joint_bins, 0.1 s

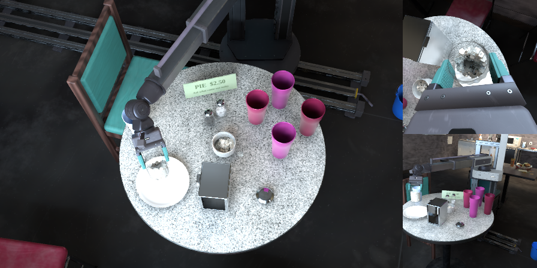R joints 31 230 230 43 -61 117, 918 -399 202, 72 26 -64, 34 -94 0, 71. Torso joints 599. Base. Camera 1511 -126 1708, -42 -7 -91, -2 100 -7

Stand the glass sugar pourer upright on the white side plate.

128 128 128 128 128 128 163 119 128 128 128
